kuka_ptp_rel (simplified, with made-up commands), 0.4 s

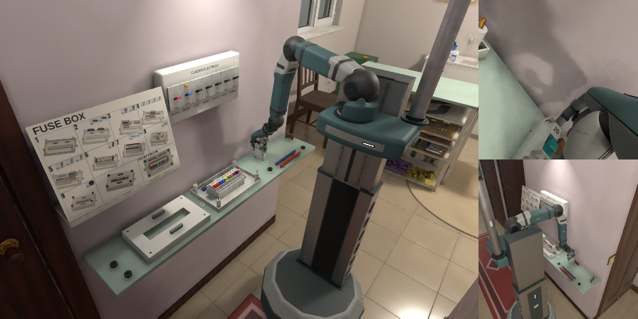R joints 104 75 101 -31 -21, -77 -494 64, -20 4 -98, 5 -100 -5, 37, tips 15 11 124, 15 83 125, 6 43 75. Torso joints 888. Base. Camera 1067 347 936, -63 -54 -56, -66 75 3

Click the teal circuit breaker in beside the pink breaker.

PTP_REL {A1 -0.22, A2 0.23, A3 -0.32, A4 0.10, A5 0.18}
GRIP(29.2)
SET_thumb({thumb_x 0.0, thumb_y 5.3, thumb_z 0.0})
SET_index({index_x 0.0, index_y -5.2, index_z 0.0})
